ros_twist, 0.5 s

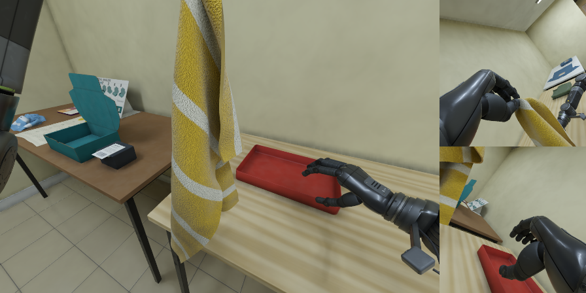R 486 -269 181, 64 40 -66, 56 35 75, 59, tips 15 10 125, 22 84 125, 4 84 125, -13 85 122, -27 87 109. L 456 24 567, -13 -74 -66, 11 65 -75, 0, tips 19 -47 121, 22 -60 126, 4 -53 123, -13 -51 122, -27 -53 110. Base. Head -3 20. Camera 175 -6 484, 86 -5 -50, -5 -100 1

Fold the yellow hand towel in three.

right_twist: {linear: {x: 0.000, y: 0.000, z: 0.000}, angular: {x: 0.00, y: 0.00, z: 0.00}}
right_gripper: {position: 0.059}
right_thumb: {thumb_x: 0.000, thumb_y: 0.000, thumb_z: 0.000}
right_index: {index_x: 0.000, index_y: 0.000, index_z: 0.000}
right_middle: {middle_x: 0.000, middle_y: 0.000, middle_z: 0.000}
right_ring: {ring_x: 0.000, ring_y: 0.000, ring_z: 0.000}
right_little: {little_x: 0.000, little_y: 0.000, little_z: 0.000}
left_twist: {linear: {x: 0.000, y: 0.000, z: 0.000}, angular: {x: 0.00, y: 0.00, z: 0.00}}
left_gripper: {position: 0.000}
left_thumb: {thumb_x: 0.000, thumb_y: 0.000, thumb_z: 0.000}
left_index: {index_x: 0.000, index_y: 0.000, index_z: 0.000}
left_middle: {middle_x: 0.000, middle_y: 0.000, middle_z: 0.000}
left_ring: {ring_x: 0.000, ring_y: 0.000, ring_z: 0.000}
left_little: {little_x: 0.000, little_y: 0.000, little_z: 0.000}
cmd_vel: {linear: {x: 0.000, y: 0.000}, angular: {z: 0.000}}
head: {pan: 0.00, tilt: 0.00}
